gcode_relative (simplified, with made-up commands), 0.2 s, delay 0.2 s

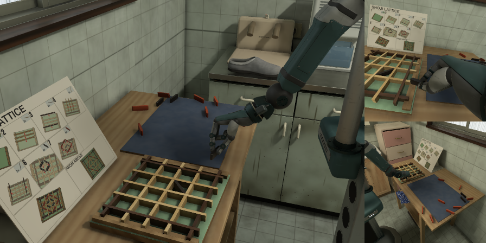R -51 522 89, -47 29 -83, 44 90 7, 0, tips 15 38 124, 17 56 126, 6 41 63. Base. Camera -1011 491 662, 88 12 -45, 14 -99 1

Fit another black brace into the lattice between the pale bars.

M100 (base) -64.0 2.2 -4.2
